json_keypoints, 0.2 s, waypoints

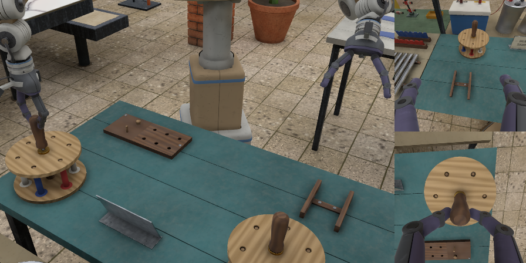R 397 -540 202, 1 0 -100, -68 -73 -1, 24, tips 0 -21 145, 0 20 146. L 493 268 308, 69 -37 -62, -47 -88 0, 126, tips 0 74 146, 0 -74 147. Base. Camera 1320 -217 776, -82 9 -57, 11 99 0
{"right": {"points": [394.9, -540.3, 321.9, 411.7, -524.0, 202.2, 381.5, -556.2, 201.7], "thumb": [0.0, -20.8, 145.2], "index": [0.0, 20.0, 145.9]}, "left": {"points": [409.3, 312.4, 382.5, 458.2, 203.6, 308.4, 527.0, 332.5, 308.5], "thumb": [0.0, 74.3, 146.1], "index": [0.0, -74.2, 146.8]}, "base": [0.0, 0.0, 0.000]}

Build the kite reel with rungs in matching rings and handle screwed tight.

{"right": {"points": [395.0, -540.3, 316.0, 406.7, -529.3, 196.1, 386.5, -550.8, 195.8], "thumb": [0.0, 1.9, 135.4], "index": [0.0, -12.5, 129.8]}, "left": {"points": [409.3, 312.5, 382.5, 458.2, 203.6, 308.5, 527.0, 332.5, 308.5], "thumb": [0.0, 75.1, 146.2]}}
